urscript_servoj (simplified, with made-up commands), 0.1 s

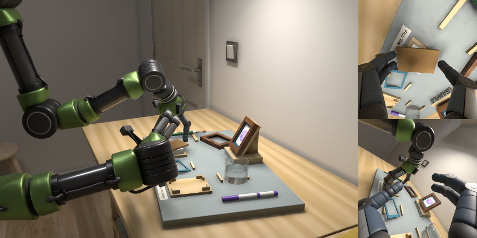R joints -1 -2 103 73 -98 -38, 486 15 1027, 35 91 21, 56 -38 74, 54, tips 0 -36 133, 12 35 135, -12 34 135. L joints -9 7 110 -24 -84 -146, 545 189 910, 0 0 -100, 87 49 0, 86, tips 0 52 145, 12 -51 147, -12 -51 147. Torso joints 639. Base. Camera 384 -812 1310, 17 94 -30, 98 -18 -2
right: servoj([-0.0145, -0.0433, 1.8064, 1.2700, -1.7039, -0.6661])
right: rq_move(146)
right: set_thumb([0.000, -0.036, 0.133])
right: set_index([0.012, 0.035, 0.135])
right: set_middle([-0.012, 0.034, 0.135])
left: servoj([-0.1618, 0.1212, 1.9178, -0.4146, -1.4645, -2.5399])
left: rq_move(81)
left: set_thumb([0.000, 0.052, 0.145])
left: set_index([0.012, -0.051, 0.147])
left: set_middle([-0.012, -0.051, 0.147])
set_torso([0.639])
set_base([0.000, 0.000, 0.0000])

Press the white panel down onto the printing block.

right: rq_move(147)
left: servoj([-0.1623, 0.1288, 1.9336, -0.4138, -1.4871, -2.5491])
left: rq_move(82)
left: set_thumb([0.000, 0.053, 0.145])
left: set_index([0.012, -0.050, 0.147])
left: set_middle([-0.012, -0.050, 0.147])
set_base([0.000, 0.000, 0.0002])
